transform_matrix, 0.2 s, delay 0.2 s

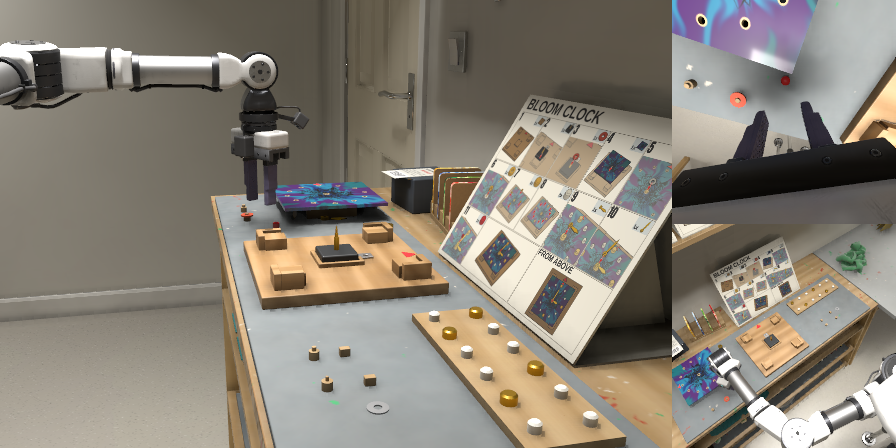R 638 426 895, 0 -1 -100, 58 -81 1, 42. Base. Camera 589 -798 1182, 15 95 -27, 99 -15 0
matrix: 0.813 0.583 0.000 0.638 0.583 -0.813 -0.006 0.426 -0.003 0.005 -1.000 0.895; gripper: 0.042
base: 0.000 0.000 0.000

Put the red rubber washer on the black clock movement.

matrix: 0.720 0.694 0.000 0.613 0.694 -0.720 -0.003 0.488 -0.002 0.002 -1.000 0.886
